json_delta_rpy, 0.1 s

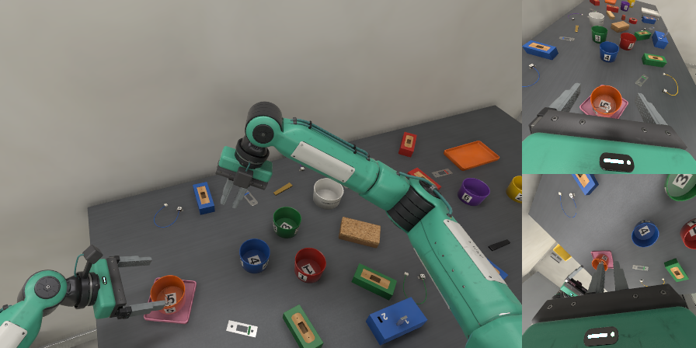R 653 -43 228, 0 37 -93, -50 -80 -32, 17. L 594 172 115, 0 -86 -50, -100 0 0, 104. Camera 165 141 853, 61 -33 -72, -44 -90 4

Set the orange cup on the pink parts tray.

{"left": {"position": {"x": -0.6, "y": 5.5, "z": 10.8}}}
